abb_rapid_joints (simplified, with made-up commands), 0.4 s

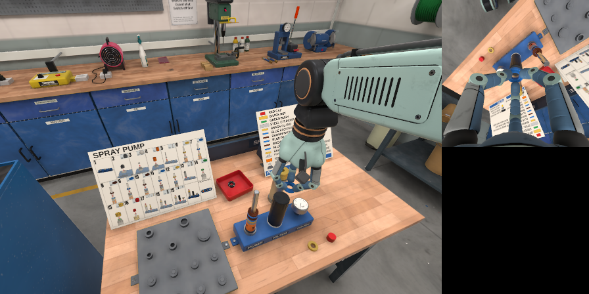R joints -8 -3 100 -2 72 -35, 388 51 299, 1 -1 -100, 73 69 0, 17, tips 0 -15 145, 15 8 145, -16 9 145. Torso joints 200. Base. Camera 62 212 669, 78 2 -62, 3 -100 0
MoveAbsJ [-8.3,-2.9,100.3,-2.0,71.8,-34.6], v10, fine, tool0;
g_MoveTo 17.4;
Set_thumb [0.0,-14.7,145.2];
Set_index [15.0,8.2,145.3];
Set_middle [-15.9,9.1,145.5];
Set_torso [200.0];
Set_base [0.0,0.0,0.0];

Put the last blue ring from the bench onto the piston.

MoveAbsJ [-16.8,2.3,93.9,-3.0,73.5,-33.3], v200, fine, tool0;
g_MoveTo 2.6;
Set_thumb [0.0,-7.3,141.4];
Set_index [4.5,2.6,139.7];
Set_middle [-5.5,3.6,139.9];
Set_base [0.0,-0.2,0.0];
